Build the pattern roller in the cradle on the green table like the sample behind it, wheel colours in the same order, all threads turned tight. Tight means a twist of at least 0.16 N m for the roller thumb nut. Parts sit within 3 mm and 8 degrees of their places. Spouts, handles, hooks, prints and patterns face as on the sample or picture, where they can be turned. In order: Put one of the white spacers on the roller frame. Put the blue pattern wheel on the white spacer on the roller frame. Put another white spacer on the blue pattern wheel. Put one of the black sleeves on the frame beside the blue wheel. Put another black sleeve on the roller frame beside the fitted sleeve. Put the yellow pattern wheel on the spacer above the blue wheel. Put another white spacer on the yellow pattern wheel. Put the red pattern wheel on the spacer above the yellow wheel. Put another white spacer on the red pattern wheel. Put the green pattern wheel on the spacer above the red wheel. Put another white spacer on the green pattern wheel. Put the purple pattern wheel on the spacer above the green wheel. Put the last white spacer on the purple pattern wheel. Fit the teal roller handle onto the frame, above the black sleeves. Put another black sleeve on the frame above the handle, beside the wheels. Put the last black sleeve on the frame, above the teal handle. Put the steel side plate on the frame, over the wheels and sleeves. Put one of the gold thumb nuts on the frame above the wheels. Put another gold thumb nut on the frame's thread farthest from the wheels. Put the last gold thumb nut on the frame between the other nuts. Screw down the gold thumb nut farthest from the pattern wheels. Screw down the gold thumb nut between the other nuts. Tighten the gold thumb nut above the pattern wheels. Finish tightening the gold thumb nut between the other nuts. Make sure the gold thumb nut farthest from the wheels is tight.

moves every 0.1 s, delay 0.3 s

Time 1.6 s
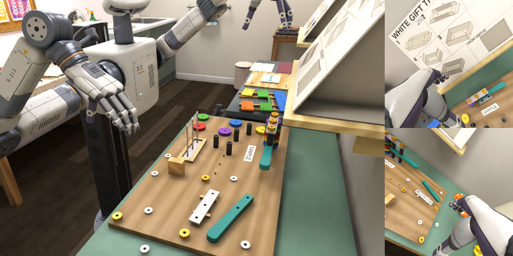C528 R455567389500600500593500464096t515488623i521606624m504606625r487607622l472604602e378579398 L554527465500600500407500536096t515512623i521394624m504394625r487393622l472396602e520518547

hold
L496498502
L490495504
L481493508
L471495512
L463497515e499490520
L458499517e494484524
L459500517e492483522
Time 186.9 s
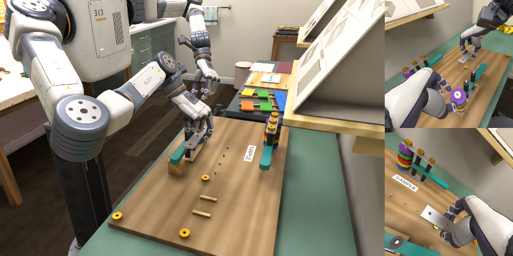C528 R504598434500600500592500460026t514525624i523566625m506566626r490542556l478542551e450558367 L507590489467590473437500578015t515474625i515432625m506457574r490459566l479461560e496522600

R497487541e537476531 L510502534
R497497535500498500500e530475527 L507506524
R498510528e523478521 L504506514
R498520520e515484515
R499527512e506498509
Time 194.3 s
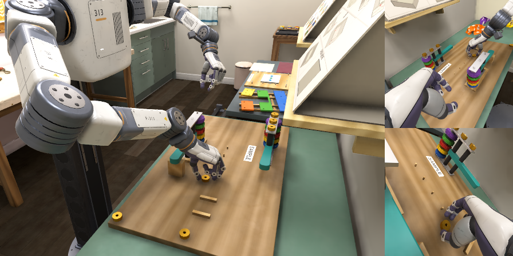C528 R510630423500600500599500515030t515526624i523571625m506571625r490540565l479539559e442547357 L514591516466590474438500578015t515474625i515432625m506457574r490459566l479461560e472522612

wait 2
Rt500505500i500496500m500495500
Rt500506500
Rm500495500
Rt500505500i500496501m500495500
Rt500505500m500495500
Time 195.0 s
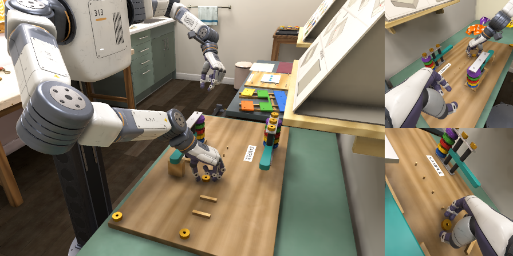C528 R510631423500600500599500515032t515523625i523571625m506571625r490540566l479539560e442548357 L514591516466590474438500578015t515474625i515432625m506457574r490459566l479461560e472522612

Rt500505500i500496500m500495500
Rt500501500i500493500m500499500
Rt500501499
Ri500496500
Rt500509498i500499499m500496499r500500499l500500499
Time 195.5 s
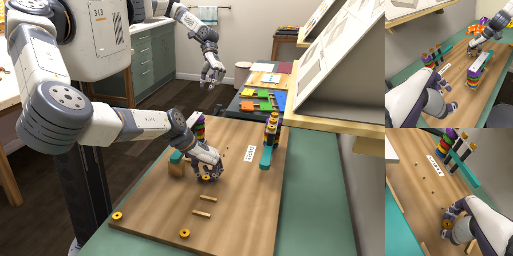C528 R510631423500600500599500515021t515528625i523565626m506564626r490540566l479539560e442548357 L514591516467590474438500578015t515474625i515432625m506457574r490459566l479461560e472522612

Rt501512497i500499498m500495498r500500497l500500497
Rt501510498m500496499l501500497
Ri499497499r500500497
Rm500495498r500500497l501501498
Rl500500498
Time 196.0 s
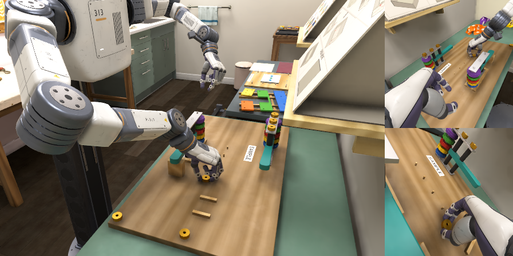C528 R510631423500600500599500515018t515529625i524562626m506563626r490540566l479539559e442548357 L514591516466590474438500578015t515474625i515432625m506457574r490459566l479461560e472522612

Rr500500497l500500498
Rt501509498r500501498l500500498
Rr500501498l500501498
R500497500
R500492500t501510498i500496499r499501498l500501499
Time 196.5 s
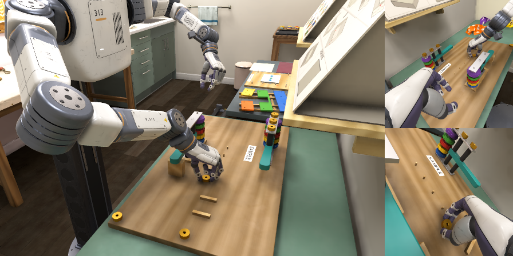C528 R510631423500600500599500515018t515530625i523562625m507563626r490540560l479539555e442548357 L514591516466590474438500578015t515474625i515432625m506457574r490459566l479461560e472522612

R500485501500499500500l500501499
R500480503e503485496
R499475509500496500500m499494498r500501499l500501499
R498472518500491500500r500501499
R498470529500486500500
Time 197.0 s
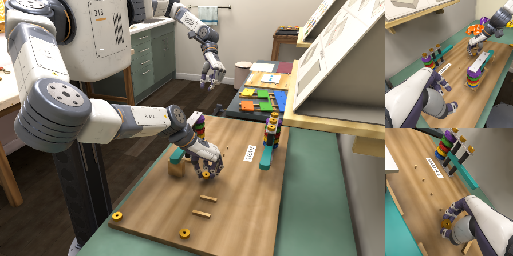C528 R510628424500600500599500515017t516530625i524562625m507563626r490541558l478541553e442547356 L514591516466590474438500578015t515474625i515432625m506457574r490459566l479461560e472522612

R498469536500483500500r500501499
R497469540500481501500t500511497l500500499e525477510
R496469542500481501500i499495498e526475511
R497469542500480500500e528474516
R496470542500480500500e526475516
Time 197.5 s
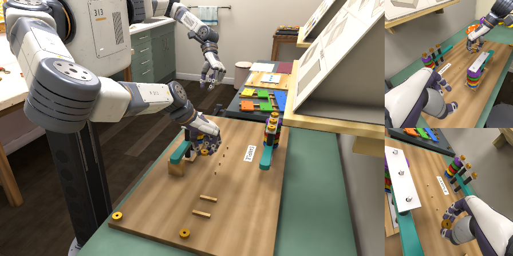C528 R509612436500600500594500535017t516530625i524562625m506563626r490543557l478542552e448538357 L514591516466590474438500578015t515474625i515432625m506457574r490459566l479461560e473522612

R496474541500481500500e526476519
R496479542501481500500e526478522
R497483542501481500500e526480525
R497487541500481500500e525484526
R497490538500482500500e522486527
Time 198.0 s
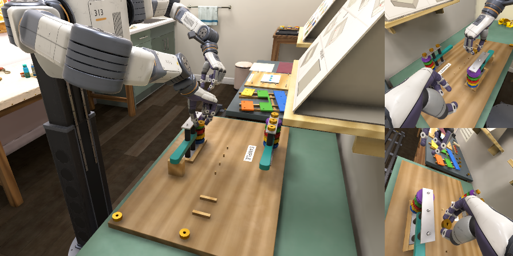C528 R507598457500600499576500565017t515530625i524562625m506563626r490543556l478542551e461525365 L514591516466590474438500578015t515474625i515432625m506457574r490459566l479461560e473522612

R497495533500484500500
R498501525501488500500
R498505518501492500500
R499505509500496500500
hold
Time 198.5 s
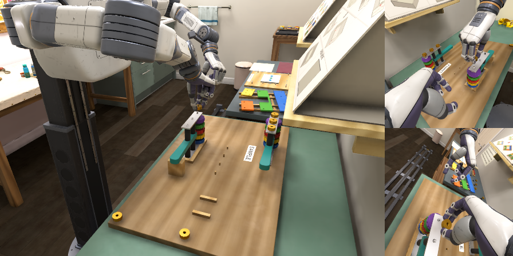C528 R505593476500600499553500585017t515530625i524562625m506563626r490543556l478542551e473517378 L514591516466590474438500578015t515474625i515432625m506457574r490459566l479461560e472522612

hold
R500500499501500500500
hold
hold
R499503499
